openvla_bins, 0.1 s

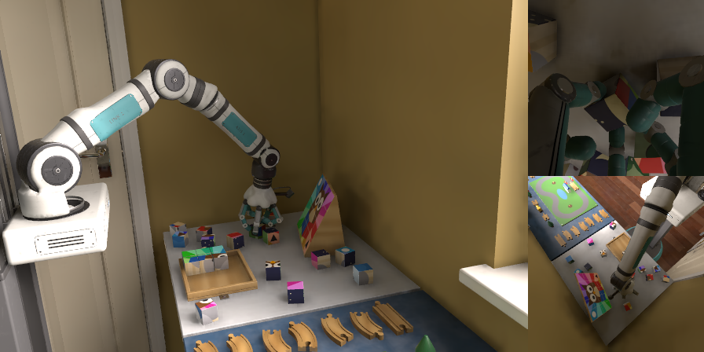R -24 164 1625, -12 91 40, -62 24 -74, 37, tips 0 -30 147, 26 -8 108, 13 21 148, -14 21 147, -25 -8 108. Base. Camera 631, -6 -96 -27

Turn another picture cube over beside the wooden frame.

128 128 128 128 128 128 35 128 128 128 128 128 128 128 128 128 128 128 128 128 128 128 128 128 128
